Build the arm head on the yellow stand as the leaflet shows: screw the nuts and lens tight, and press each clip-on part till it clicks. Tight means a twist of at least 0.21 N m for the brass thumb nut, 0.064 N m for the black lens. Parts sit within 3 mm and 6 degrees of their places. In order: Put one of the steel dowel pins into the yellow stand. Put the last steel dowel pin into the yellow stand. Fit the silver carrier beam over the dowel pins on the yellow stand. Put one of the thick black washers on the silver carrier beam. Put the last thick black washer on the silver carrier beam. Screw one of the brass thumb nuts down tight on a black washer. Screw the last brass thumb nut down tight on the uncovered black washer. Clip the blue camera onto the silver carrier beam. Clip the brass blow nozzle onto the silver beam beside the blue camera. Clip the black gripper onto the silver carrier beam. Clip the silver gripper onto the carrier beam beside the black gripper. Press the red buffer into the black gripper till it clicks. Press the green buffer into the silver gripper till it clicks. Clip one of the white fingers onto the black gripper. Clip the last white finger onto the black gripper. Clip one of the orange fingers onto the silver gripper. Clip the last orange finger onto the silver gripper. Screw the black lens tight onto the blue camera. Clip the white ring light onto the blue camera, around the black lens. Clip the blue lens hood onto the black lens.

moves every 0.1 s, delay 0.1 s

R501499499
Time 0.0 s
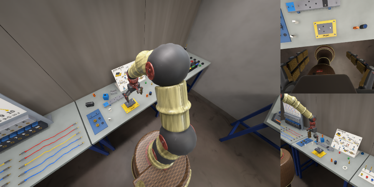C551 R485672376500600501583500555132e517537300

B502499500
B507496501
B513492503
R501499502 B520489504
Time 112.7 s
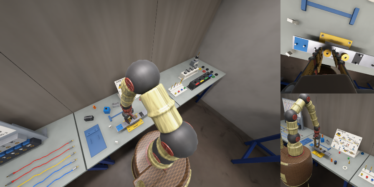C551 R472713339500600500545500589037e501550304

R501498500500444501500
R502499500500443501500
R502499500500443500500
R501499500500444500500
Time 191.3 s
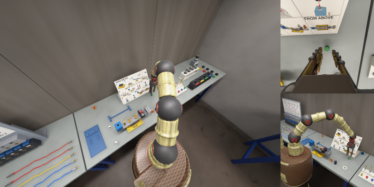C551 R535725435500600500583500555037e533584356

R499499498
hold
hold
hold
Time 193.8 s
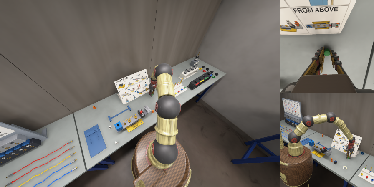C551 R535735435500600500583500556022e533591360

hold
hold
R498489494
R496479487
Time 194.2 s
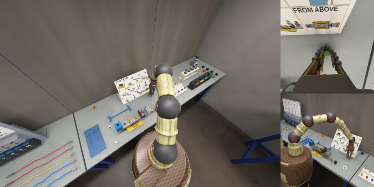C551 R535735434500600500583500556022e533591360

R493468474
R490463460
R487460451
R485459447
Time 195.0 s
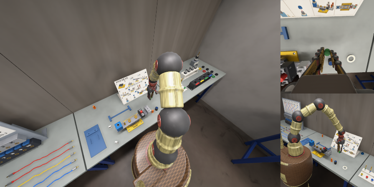C551 R525706400500600502583499556022e528559333

R485466442
R485472443
R486485450
R489498461
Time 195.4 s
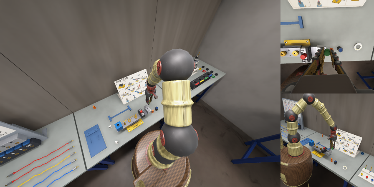C551 R518693375500600502583499556022e526544308

R494509477
R497514490
R500511497
R501503499
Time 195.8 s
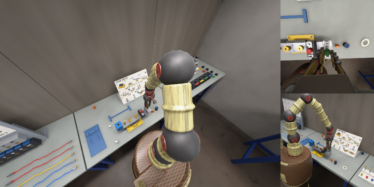C551 R517698369500600500583500556022e525545307

hold
hold
hold
hold
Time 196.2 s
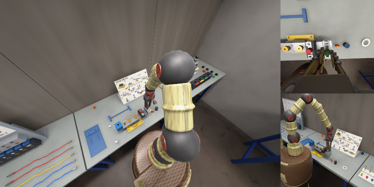C551 R517698369500600500583500556022e525545307

R500500500
R500502500
R500504499
R500504499
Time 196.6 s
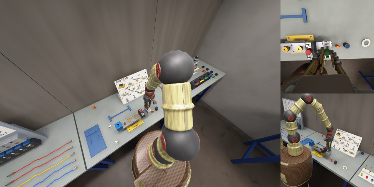C551 R517699369500600500583500556022e525545308

R500504499
R500504499
R500505498
R500506499
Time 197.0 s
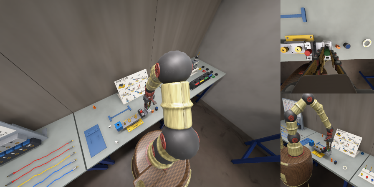C551 R516702369500600500583500556022e524547310

R500505499
R500504498
R500506498
R500508497
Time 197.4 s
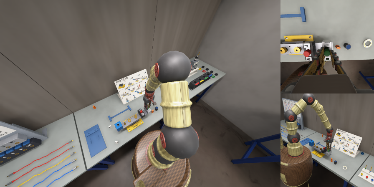C551 R516703370500600501583500556022e524547312

R500509497
hold
R500499500500500500500
R500499499
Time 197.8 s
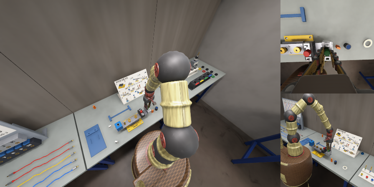C551 R516703370500600501583500556022e524547312

hold
hold
hold
hold
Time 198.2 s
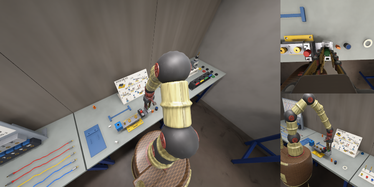C551 R517703369500600500583500556022e524547311

R500499499500500500511
hold
hold
hold
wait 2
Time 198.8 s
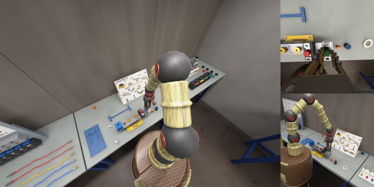C551 R517703369500600500583500556030e524547311

hold
hold
hold
R500489499
R499478499
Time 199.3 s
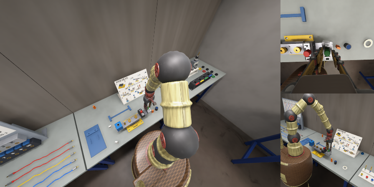C551 R517703369500600500583500556033e525546310

R498465498
R494458495500499500492
R483453492500495500500
R469453487499491500500
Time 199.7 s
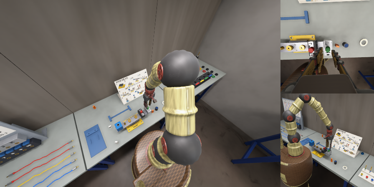C551 R515688368500600501582500557033e525540297

R454463481499485500500
R444475477499479501500
R438488474499473501500
R437495473499469501500
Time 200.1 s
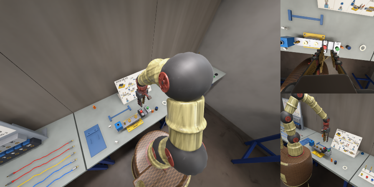C551 R498675362500600501569499572025e523536288

R437499473499467501500
R437499473499466501500
R437499473499465502500
R437499473499465502500
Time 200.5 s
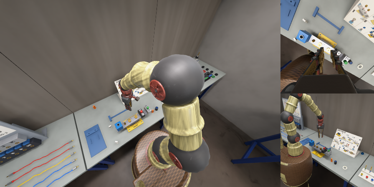C551 R472674350501600501530499595025e517536286

R438499473499467502500
R438501474499469502500
R439509475499472502500
R442519476499476501500
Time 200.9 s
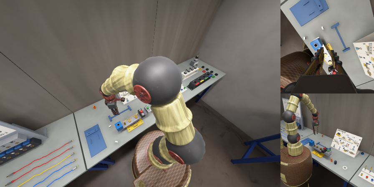C551 R442675338500600501478499597025e503539288

R453534479499482501500
R465547484500488502500
R481558491500494502500
R493563496
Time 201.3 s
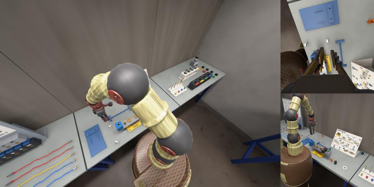C551 R425688331501600501457500590025e490546292

R500563498
R502558499
R502543499
R501528499
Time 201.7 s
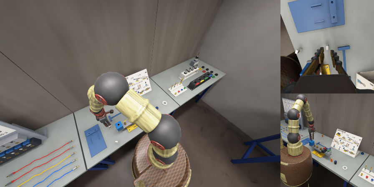C551 R423716330501600500455500590025e474561301

R501512499
hold
R502499500
hold
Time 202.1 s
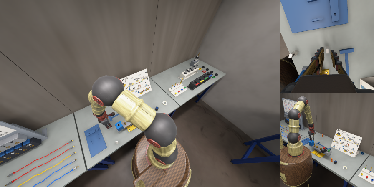C551 R423721330500600501455499589025e472563302

hold
hold
hold
R502498500
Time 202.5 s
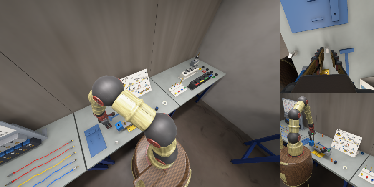C551 R423721330500600501455499589025e472564302

hold
hold
hold
R502510500
R502521500
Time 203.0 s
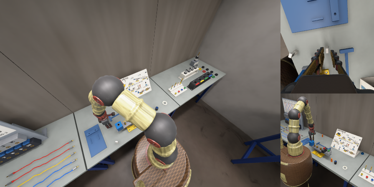C551 R423722330499600501455499589025e471565302

R503523499
R501516500
R502508499
hold
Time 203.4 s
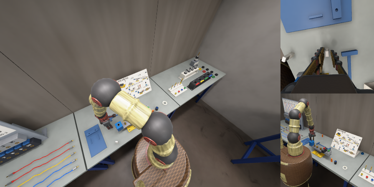C551 R424731330500600500455500589025e468570304

hold
R502499500500500501475
R501499500
hold
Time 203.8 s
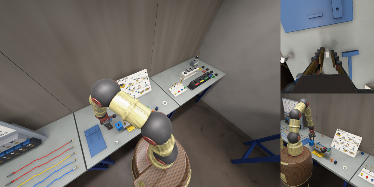C551 R424731330499600501455499589025e468570305

hold
hold
hold
hold
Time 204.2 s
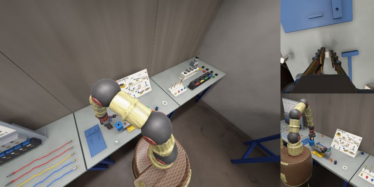C551 R423731330499600501455499589017e468570305

hold
hold
hold
hold
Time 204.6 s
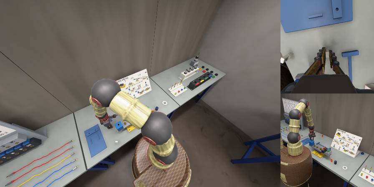C551 R423731330499600501455499589011e468570305

hold
R502488500
R502477500
R501464500
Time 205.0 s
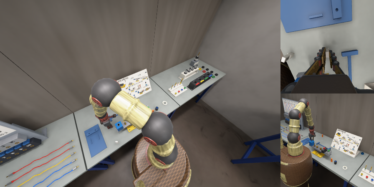C551 R424727330499600501455499589011e470567303

R503457500
R505445501
R511438502499499499500
R525440506
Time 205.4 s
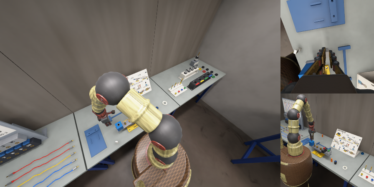C551 R426706331498600501455499589011e482553297

R541450511500499499500
R555465514500498499500
R563477516500497499500
R566488517500497499500
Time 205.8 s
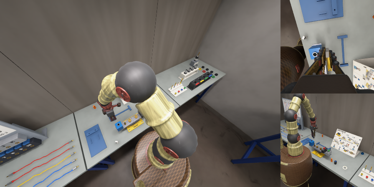C551 R442691335498600500453499588011e497544293

R567493518500497498500
R568496517500497498500
R569496517501497498500
R569496516501497498500
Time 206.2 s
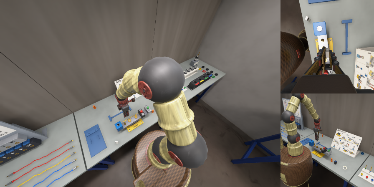C551 R470688343498600500449499586011e512540290

R568497516501497499500
R564501516500497499500
R557505515
R540510510
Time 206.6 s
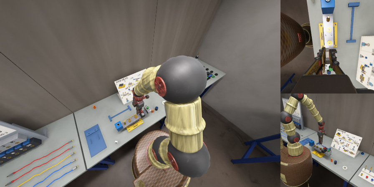C551 R496688350497600500446498584011e521538289

R522512505501499498500
R509508501
hold
hold
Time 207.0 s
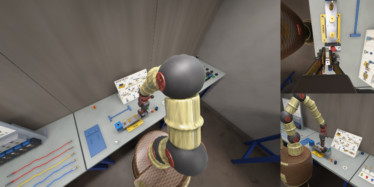C551 R504692352499600501445499583011e523539292

R501499499
hold
R501501500
R501503499
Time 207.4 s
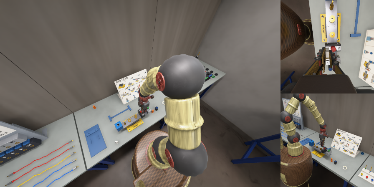C551 R504693352499600501445499583011e523540292

R501504499
R501504499
R501503500
R501503499
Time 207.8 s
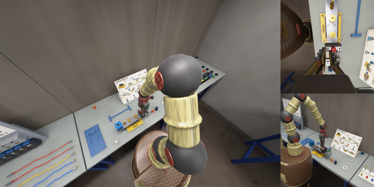C551 R504695352499600501445499583011e522540294

R501503499
R501504499
R501504499
R501504499
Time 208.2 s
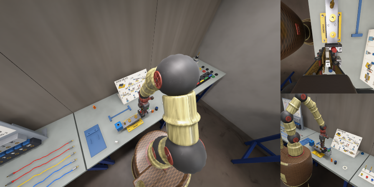C551 R505697352499600501445499583011e522541296

R501503499
R501505499
R501508498
R501509498
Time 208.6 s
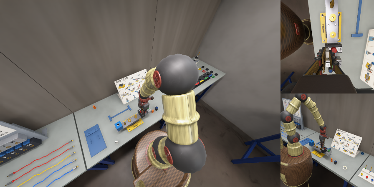C551 R504697353499600501445498583011e522542297

hold
hold
R501499500
hold
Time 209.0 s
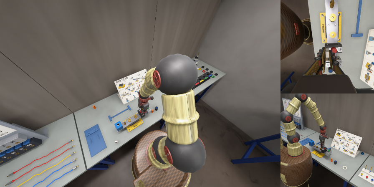C551 R504697353499600501445499583011e522542297

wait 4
R501499500500500500510
hold
hold
hold
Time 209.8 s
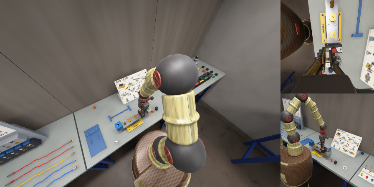C551 R504697352499600501445499583011e522541297

hold
hold
hold
hold
hold
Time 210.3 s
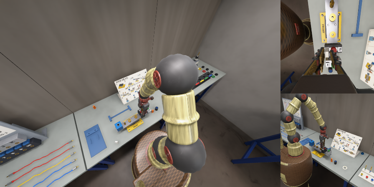C551 R505697352499600501445499583021e522541296

hold
R501499499
hold
R501499498
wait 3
R501488499
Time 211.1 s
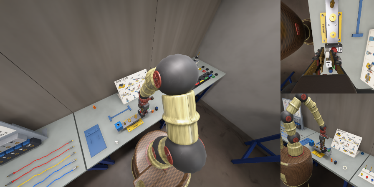C551 R505697352499600501445499583021e522541296

R501476499
R500464498
R497456495500501500504
R488449488500502500500
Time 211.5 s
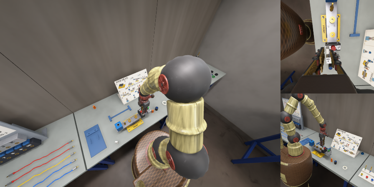C551 R504684351499600501445498584021e525537284

R478448479500505500500
R465459467499509500500
R455473458499512500500
R450486453498515500500
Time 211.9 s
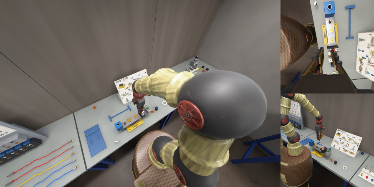C551 R490667339500600502455498590025e531533267

R449494452498518501500
R449499451498519501500
R450500451498520502500
R450502451498519502500
